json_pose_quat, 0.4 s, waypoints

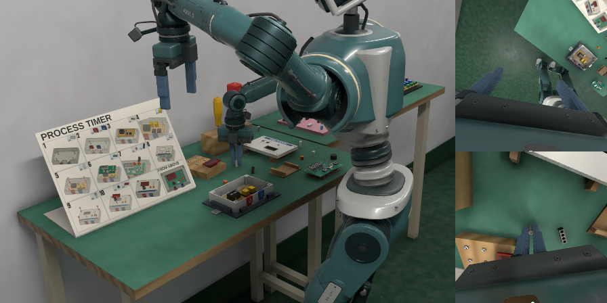R 452 -245 22, 0 0 -100, -99 -16 0, 9. L 321 345 438, 0 0 -100, 0 -100 0, 110. Base. Camera -289 1429 818, 39 -84 -38, -91 -40 -4
{"right": {"position": [0.452, -0.245, 0.022], "rotation": [0.001, -0.762, 0.648, 0.001], "gripper": 0.009}, "left": {"position": [0.321, 0.345, 0.438], "rotation": [0.000, 1.000, 0.000, 0.000], "gripper": 0.110}, "base": [0.000, 0.000, 0.000]}

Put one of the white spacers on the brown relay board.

{"right": {"position": [0.452, -0.245, 0.025], "rotation": [0.001, -0.761, 0.649, 0.000], "gripper": 0.000}}
